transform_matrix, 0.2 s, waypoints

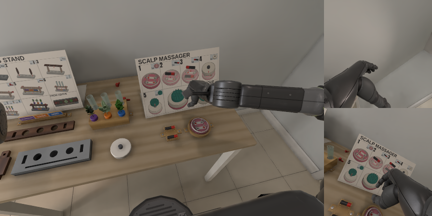R 452 -214 196, 18 16 -97, 98 -11 17, 11, tips 15 28 124, 16 65 126, 6 44 74, -10 40 66, -21 39 60. L 525 34 679, -22 -97 6, -98 22 -5, 96, tips 15 12 123, 21 -106 124, 4 -106 125, -13 -107 122, -28 -104 102. Base. Head -12 51. Camera 70 -18 661, 61 -14 -78, -22 -98 0
right matrix: 0.075 0.980 0.184 0.452 0.981 -0.106 0.164 -0.214 0.180 0.168 -0.969 0.196; gripper: 0.011; thumb: 0.015 0.028 0.124; index: 0.016 0.065 0.126; middle: 0.006 0.044 0.074; ring: -0.010 0.040 0.066; little: -0.021 0.039 0.060
left matrix: -0.035 -0.975 -0.219 0.525 0.065 0.216 -0.974 0.034 0.997 -0.049 0.055 0.679; gripper: 0.096; thumb: 0.015 0.012 0.123; index: 0.021 -0.106 0.124; middle: 0.004 -0.106 0.125; ring: -0.013 -0.107 0.122; little: -0.028 -0.104 0.102
base: 0.000 0.000 0.000
head: -0.217 0.884

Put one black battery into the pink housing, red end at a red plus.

right matrix: 0.057 0.989 0.133 0.451 0.990 -0.073 0.118 -0.176 0.126 0.125 -0.984 0.119; index: 0.015 0.065 0.126; ring: -0.010 0.041 0.066
left matrix: -0.032 -0.976 -0.216 0.525 0.068 0.213 -0.975 0.034 0.997 -0.046 0.060 0.679
head: -0.226 0.873
